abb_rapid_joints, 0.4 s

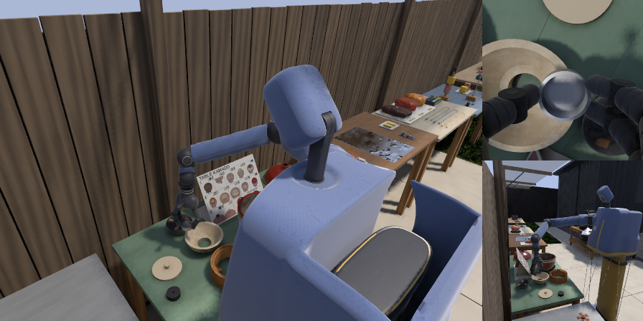R joints 81 32 -100 92 -72 -5 125, 771 -121 163, -3 8 -100, 91 41 1, 47, tips 0 -35 176, 15 34 178, -15 35 178. Torso joints 855. Base. Camera -228 479 1211, 62 -59 -51, -67 -74 3
MoveAbsJ [80.7,31.7,-99.8,92.3,-72.2,-4.9,125.3], vmax, fine, tool0;
g_MoveTo 47.1;
Set_thumb [0.0,-35.0,176.4];
Set_index [15.2,34.2,177.9];
Set_middle [-15.2,35.0,178.1];
Set_torso [855.0];
Set_base [0.0,0.0,0.0];

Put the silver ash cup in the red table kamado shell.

MoveAbsJ [85.0,41.8,-102.4,102.6,-71.7,-3.5,134.9], vmax, fine, tool0;
g_MoveTo 32.6;
Set_thumb [0.0,-22.7,173.5];
Set_index [15.2,25.4,176.0];
Set_middle [-15.2,25.0,176.0];
Set_torso [854.1];
